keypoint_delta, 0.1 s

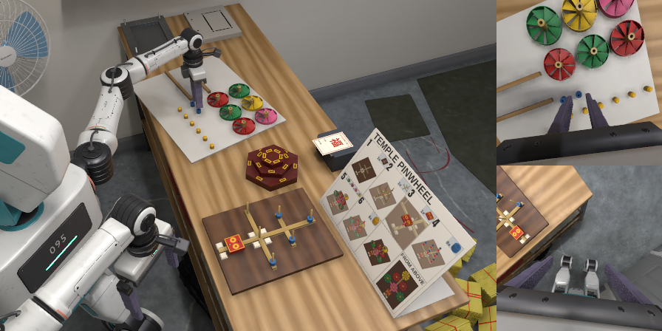R -206 924 511, 0 100 0, -44 0 -90, 128. L -192 1098 1366, 0 100 -1, 37 -1 -93, 33. Base. Camera 1160, 0 73 69, 100 0 0

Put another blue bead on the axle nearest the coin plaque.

R500500500 L500511501500500502500500502 B500500500
